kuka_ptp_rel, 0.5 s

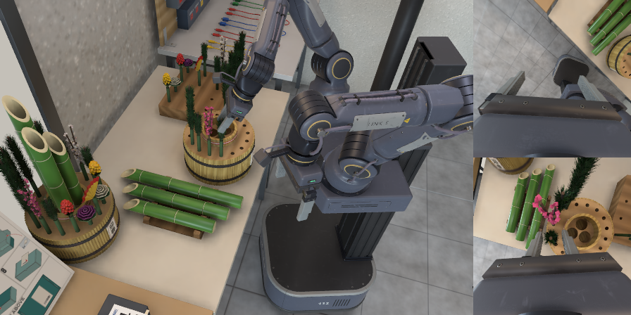R joints -16 34 34 110 -66 58 86, 434 16 274, 44 0 -90, 1 -100 1, 39. L joints -23 -15 -31 95 -28 92 5, 296 404 432, 3 1 -100, 26 -97 0, 110. Torso joints 526. Base. Camera 465 936 1142, -6 -67 -74, -100 5 3

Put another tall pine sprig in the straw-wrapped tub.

R: PTP_REL {A1 -1.29, A2 -6.72, A3 3.79, A4 -1.21, A5 8.10, A6 5.74, A7 -4.57}
